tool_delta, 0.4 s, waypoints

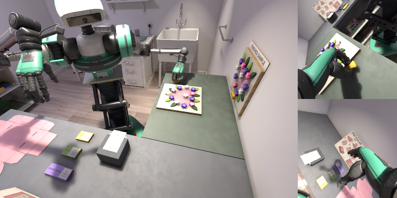R -380 276 409, 0 100 0, 19 0 -98, 96, tips 15 -12 123, 21 106 124, 4 106 125, -13 107 122, -28 104 102. L 174 621 955, 0 100 0, 55 0 83, 12, tips 15 -32 124, 23 -60 125, 6 -58 125, -10 -40 59, -21 -40 54. Base. Camera 667, -4 65 76, 100 7 0

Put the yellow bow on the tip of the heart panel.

R500500500 L498457465500500536488t502486496i499507498m500506497r500499498l500499498 B500500500
